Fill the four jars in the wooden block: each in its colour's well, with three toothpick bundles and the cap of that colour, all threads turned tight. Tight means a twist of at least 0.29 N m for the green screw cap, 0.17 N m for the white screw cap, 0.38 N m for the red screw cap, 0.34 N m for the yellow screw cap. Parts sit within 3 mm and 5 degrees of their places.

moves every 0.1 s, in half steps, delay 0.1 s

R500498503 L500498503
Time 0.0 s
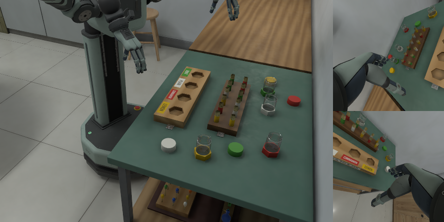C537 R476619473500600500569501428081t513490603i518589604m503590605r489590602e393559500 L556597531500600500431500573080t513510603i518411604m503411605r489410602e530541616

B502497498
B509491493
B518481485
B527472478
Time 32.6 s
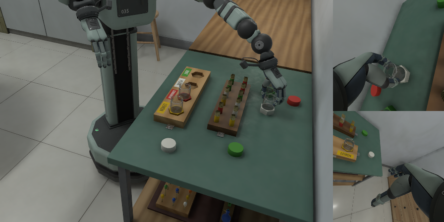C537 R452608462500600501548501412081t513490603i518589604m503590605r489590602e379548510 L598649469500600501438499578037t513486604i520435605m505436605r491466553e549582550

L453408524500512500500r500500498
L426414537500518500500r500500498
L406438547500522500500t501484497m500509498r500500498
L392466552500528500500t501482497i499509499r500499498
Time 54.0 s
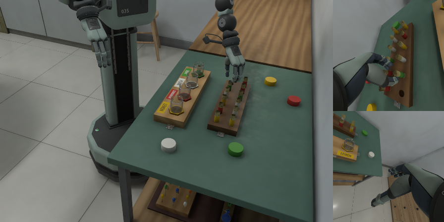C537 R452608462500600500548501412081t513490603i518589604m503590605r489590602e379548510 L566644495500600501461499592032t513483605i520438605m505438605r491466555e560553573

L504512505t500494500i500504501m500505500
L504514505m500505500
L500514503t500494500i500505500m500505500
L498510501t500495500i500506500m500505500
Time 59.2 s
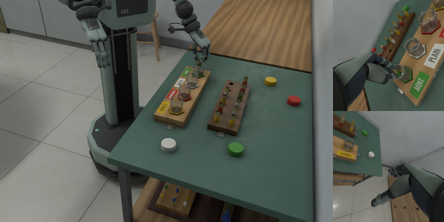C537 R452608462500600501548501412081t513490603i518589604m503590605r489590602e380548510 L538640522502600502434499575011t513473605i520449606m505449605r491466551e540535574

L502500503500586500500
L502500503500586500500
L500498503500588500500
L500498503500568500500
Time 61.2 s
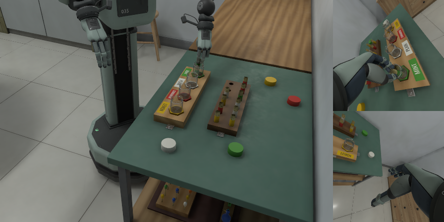C537 R452608462500600501548501412081t513490603i518589604m503590605r489590602e380548510 L538641523496599510497490599014t513475605i520448606m505448606r491466551e561543591

L500492500t500506500i500493500m500494500r500500502
L500480500t500508500i500491500m500491500r500500503
L505470496500498500500i500493499r500500503e497492512
L519472479499492498500r500500503e497496500
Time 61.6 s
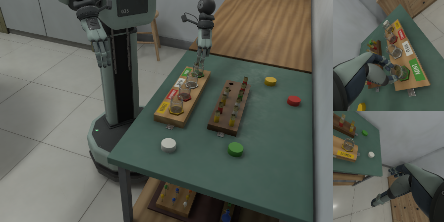C537 R452608462500600501548501412081t513490603i518589604m503590605r489590602e380548510 L538638522496599510497490599028t513481605i520440606m505440606r491466553e560541593

L535484457498486497500m500499500
L555500432498480497500
L566510414496476495500i500501500
L571512408495474496500i500501500
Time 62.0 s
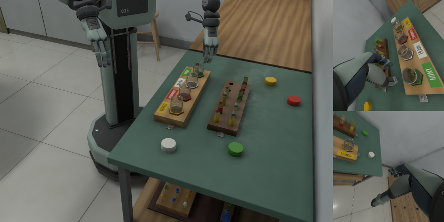C537 R452608462500600500548501412081t513490603i518589604m503590605r489590602e380548510 L549636509497600508483492598033t513483605i520438605m505438606r491466555e559543584

L573512407495472496500
L574512408494472495500
L571512411494472495500
L567512419495474496500
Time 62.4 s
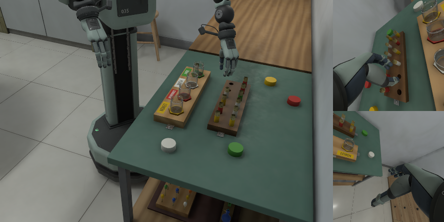C537 R452608462500600500548501412081t513490603i518589604m503590605r489590602e380548510 L563639491498600504466496594032t513483605i520438605m505438606r491466555e555551570

L557514428495478496500
L538522454496486498500
L519526481496492498500
L506516498
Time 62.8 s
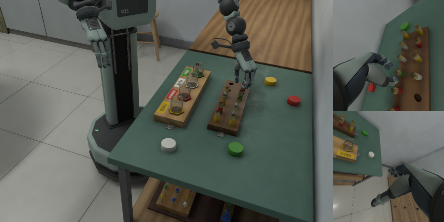C537 R452608461500600501548501412081t513490603i518589604m503590605r489590602e379548510 L573643478499600502454498589032t513483605i520438605m505438606r491466555e553559560

L501504502
hold
hold
L501506502t500497499i500501500m500502499
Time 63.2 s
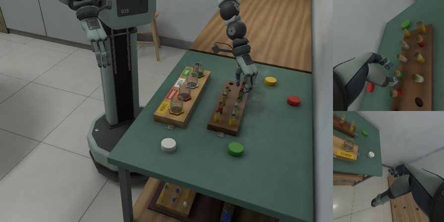C537 R452608462500600500548501412081t513490603i518589604m503590605r489590602e379548510 L573644478500600501453499588032t513483605i520438605m505438606r491466555e553560560

L502512503501500502500t500493499i500505500m500506499
L501514504m500505500
L501514504t500496500i500505500m500504500
L500510503t500497500i500505500m500504500
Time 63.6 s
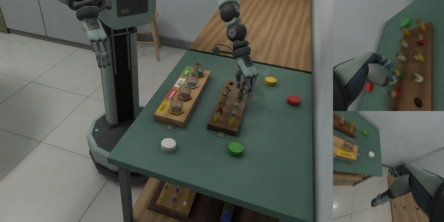C537 R452608462500600501548501412081t513490603i518589604m503590605r489590602e379548510 L574647478499600501453498588022t513477604i520443605m505443605r491466555e553562559

L501506502t500497500i500505500m500505500
L500502503t500497500i500505500
L500502503t500497500i500505500m500505500
Lt500496500i500505500m500505500
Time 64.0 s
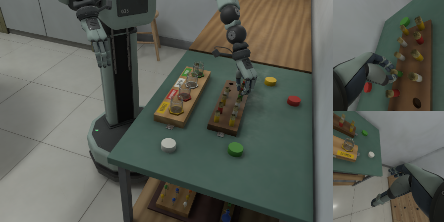C537 R452608462500600501548501412081t513490603i518589604m503590605r489590602e379548510 L574648478500600501453499588013t513474604i520449605m505448605r491466555e553562559

L500496503t500501500i500505500m500505500
L500478503t500497499i499501499m500501499
L499454506t500495499r500500498
L487422519498506501500t500492498i499502499m500501499e505456534
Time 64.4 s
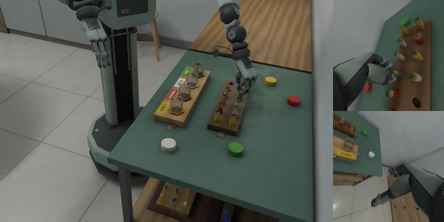C537 R452608462500600501548501412081t513490603i518589604m503590605r489590602e379548510 L574646478499600501453498588011t513475605i520451605m505450605r491466555e553560560

L469408543500514500500r500500498
L447424574500526500500t501495499r500500498
L428452598500534500500
L419476609500538500500
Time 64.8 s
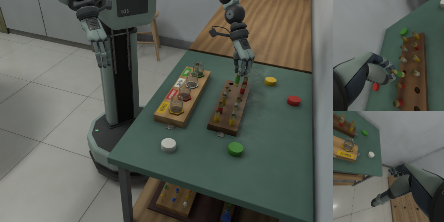C537 R452608462500600501548501412081t513490603i518589604m503590605r489590602e379548510 L566630489500600501465499594010t513473604i520451605m506449605r491466553e556546576

L416488612500540500500
L416494612501540502500
L421494605501538502500e520490585
L439494582500530500500e517498564
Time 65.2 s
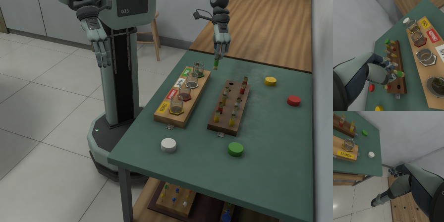C537 R452608462500600501548501412081t513490603i518589604m503590605r489590602e380548510 L548627511500600501493499600010t513474605i520451605m506450605r491466552e560540596

L459496555500520500500
L479498528501510502500
L493500510
hold
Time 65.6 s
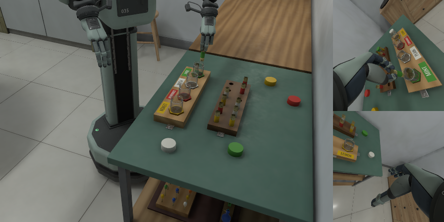C537 R452608462500600501548501412081t513490603i518589604m503590605r489590602e380548510 L540627521500600501505499600010t513474605i520451605m506450605r491466552e561540602

hold
L497506500504500495500
L495514496506500491500
L495520496
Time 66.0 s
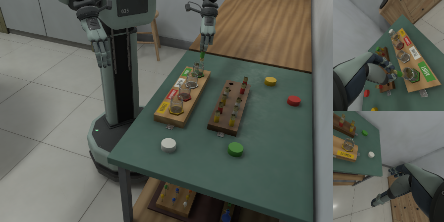C537 R453608462500600500548501412081t513490603i518589604m503590605r489590602e380548510 L540628521502600503505497600010t513474605i520451605m506450605r491466552e559539599

L499520498502500496500
L501524502
L501530504
L500536503
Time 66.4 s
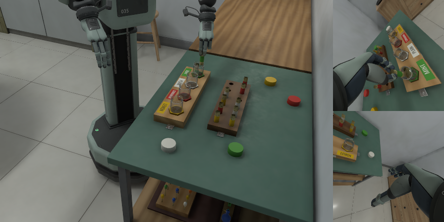C537 R452608462500600501548501412081t513490603i518589604m503590605r489590602e380548510 L540633520504600504505496600010t513474605i520451605m506450605r491466552e560540594

L497536500499500498500
L497528500498500497500
L496520501498500497500
L497510502
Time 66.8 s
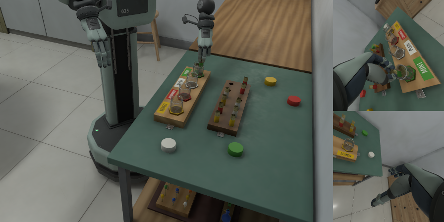C537 R452608462500600501548501412081t513490603i518589604m503590605r489590602e380548510 L540640520506600503505496600010t513474605i520451605m506450605r491466552e561543590

L500502503499500498500
hold
hold
Lt500496499i500502499r500500499
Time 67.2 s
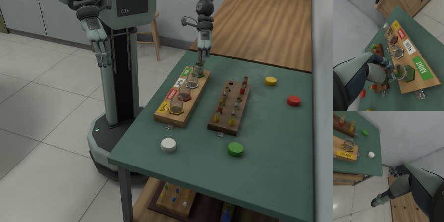C537 R452608462500600501548501412081t513490603i518589604m503590605r489590602e380548510 L540641520507600503505497600010t513474605i520451605m506450605r491466552e561543590

L498498501497498500500t500499500i500501500m500501500
Lt500501500i500499500m500499500r500500501
Lr500500501
Lt500501500i500499500m500499500
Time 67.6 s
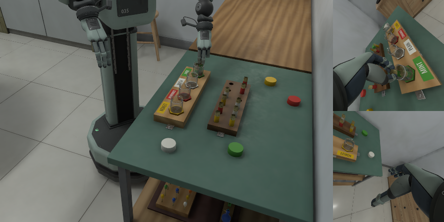C537 R452608462500600501548501412081t513490603i518589604m503590605r489590602e380548510 L540641520507600502504498600013t513475605i520450606m506449605r491466552e561543590

Lt500501500i500499500m500499500
L501496502t500503500i500497500m500497500
L501492502t500506500i500492500m500493500r500500501
L500480500t500508500i500489500m500491500r500500502
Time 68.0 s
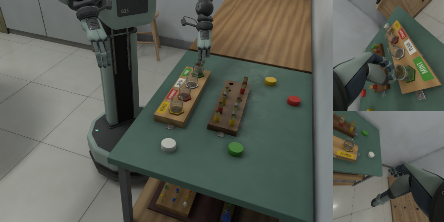C537 R452608462500600501548501412081t513490603i518589604m503590605r489590602e380548510 L540640520507600502504498600019t512478605i520446606m506445605r491466552e561543590

L504472495500498500500t500506500m500493500r500500502
L515476477500490500500t500503500r500500502
L529488451500478503500i500499500
L543504426498468504500
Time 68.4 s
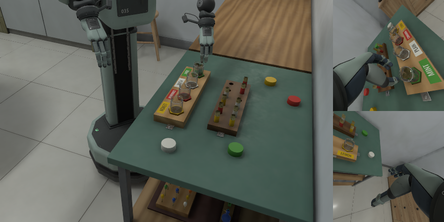C537 R452608462500600500548501412081t513490603i518589604m503590605r489590602e380548510 L543636515506600502497498600032t512484605i520438606m506438605r491466555e558541588

L553512406496462505500
L558516400496460505500e485538419
L559516402498458504500e481544420
L554514411498462504500
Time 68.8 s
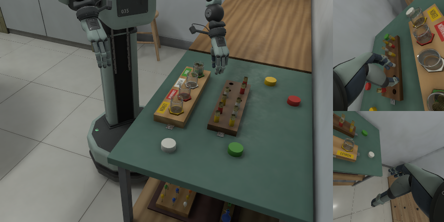C537 R452608462500600501548501412081t513490603i518589604m503590605r489590602e380548510 L555639494502600502468499595033t512484605i520438606m506438605r491466555e555547572

L543516424497468502500
L527522453497478502500
L513526481
L505518496
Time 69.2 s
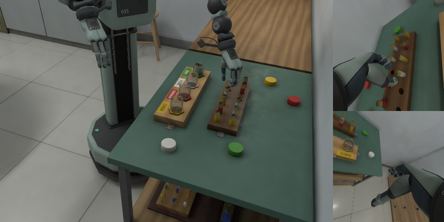C537 R452608462500600501548501412081t513490603i518589604m503590605r489590602e379548510 L561644483499600501453499588032t512484605i520438606m506438605r491466555e551555562

L501506502499500498500
hold
hold
hold
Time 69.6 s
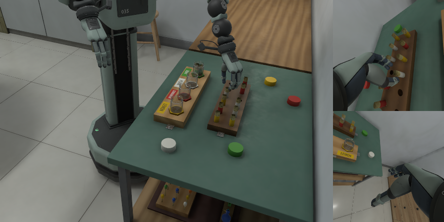C537 R452608462500600501548501412081t513490603i518589604m503590605r489590602e379548510 L561645482500600501453499588032t512484605i520438606m506438605r491466555e551555562

hold
L502504503t500495500i500504500m500504500
L504510505t500494500i500506500m500506500
L504514505t500494500i500506500
L501514502t500495500i500506500m500506500
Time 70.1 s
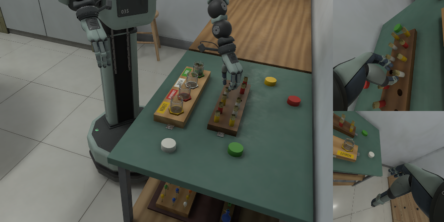C537 R452608462500600501548501412081t513490603i518589604m503590605r489590602e379548510 L562646483500600501453499588022t512478605i520443606m506443606r491466555e552556562

L501510502t500495500i500506500m500506500
L500506503t500495500i500506500m500506500
L500502503t500495500i500506500m500506500
L500502503t500499500i500503500m500506500
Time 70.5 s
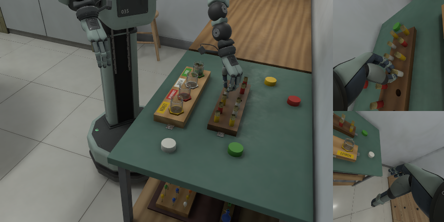C537 R452608462500600501548501412081t513490603i518589604m503590605r489590602e379548510 L562648483500600501453499588011t512474605i520449606m506450606r491466555e552557561

Lt500497499i499503499m500501499
L500498503t501493498i499504499m499501499r500500499
L500484503r500500498
L498464501
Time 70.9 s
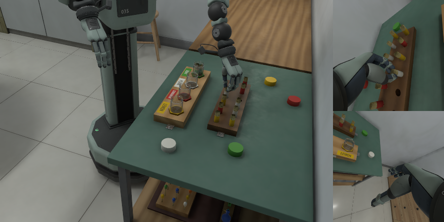C537 R452608462500600501548501412081t513490603i518589604m503590605r489590602e379548510 L562647483500600501453499588010t512473605i520450606m505451605r491466554e552557561

L492438506500506500500i499504498m500502499r500500498
L481422511500518500500
L458420524500542500500
L434428536500566500500i499505499r500500498
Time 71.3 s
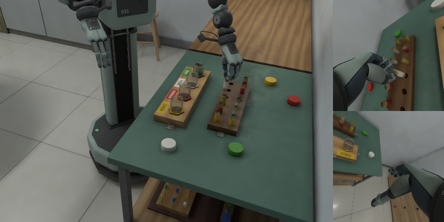C537 R452608462500600501548501412081t513490603i518589604m503590605r489590602e379548510 L557633485500600501467499594009t512473605i520450606m505452605r491466552e551548568

L418448543501584502500e525474558
L408470548501594502500
L408492548501596502500
L413502544500590500500
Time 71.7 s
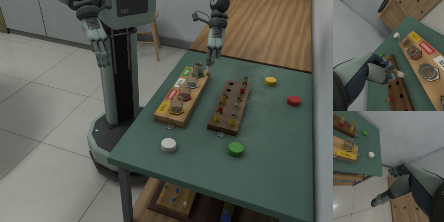C537 R452608462500600500548501412081t513490603i518589604m503590605r489590602e380548510 L539626494501600501530498595009t512473605i520450606m505452605r491466551e555543578

L432506533500570503500
L455504523500546503500
L479502513500522500500
hold
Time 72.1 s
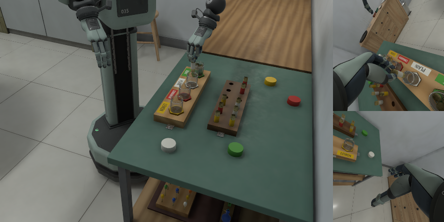C537 R452608462500600501548501412081t513490603i518589604m503590605r489590602e380548510 L528627498501600501563499578009t512473605i520450606m505452605r491466551e556544578

hold
hold
L500508503499500506500
L500518503497500510500
L501532502
